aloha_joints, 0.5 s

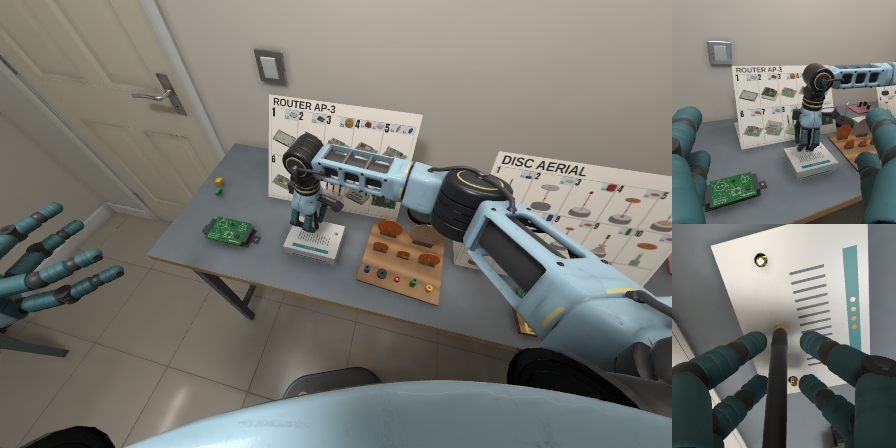R joints 71 8 -83 66 -109 85 94, 521 2 921, 2 2 -100, -80 60 0, 22, tips 19 -19 131, 19 19 131, -19 19 131, -19 -19 131. L joints -27 16 59 140 -64 77 -134, 339 303 1181, 71 -70 -7, -70 -71 7, 112, tips 19 66 131, 19 -66 131, -19 -66 131, -19 66 131. Torso joints 766. Base. Camera 125 -9 1456, 57 -8 -81, -14 -99 0
[-0.478, 0.278, 1.038, 2.440, -1.115, 1.349, -2.340, 1.00, 0.019, 0.066, 0.131, 0.019, -0.066, 0.131, -0.019, -0.066, 0.131, -0.019, 0.066, 0.131, 1.240, 0.139, -1.441, 1.160, -1.907, 1.481, 1.647, 0.20, 0.019, -0.019, 0.131, 0.019, 0.019, 0.131, -0.019, 0.019, 0.131, -0.019, -0.019, 0.131, 0.766, 0.000, 0.000, 0.000]

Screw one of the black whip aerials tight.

[-0.478, 0.278, 1.038, 2.440, -1.115, 1.349, -2.340, 1.00, 0.019, 0.066, 0.131, 0.019, -0.066, 0.131, -0.019, -0.066, 0.131, -0.019, 0.066, 0.131, 1.254, 0.145, -1.488, 1.184, -1.860, 1.458, 1.050, 0.10, 0.019, -0.014, 0.131, 0.019, 0.012, 0.131, -0.019, 0.014, 0.131, -0.019, -0.015, 0.131, 0.766, 0.000, 0.000, 0.000]
